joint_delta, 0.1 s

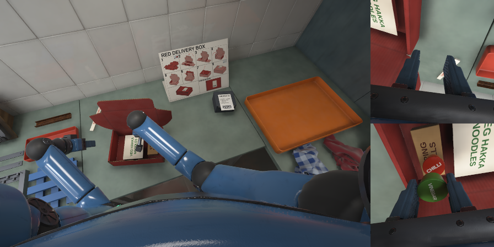R joints -47 24 76 -8 -93 46, 464 145 125, 17 -1 -98, 0 100 -1, 46. L joints 44 0 111 24 -98 -35, 426 420 160, 42 -16 -89, 0 98 -17, 40. Torso joints 780. Base. Head -5 61. Camera 96 -5 888, 49 -4 -87, -8 -100 0

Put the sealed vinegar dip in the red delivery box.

R457592346498560551495 L500500499501500500500 B500500500
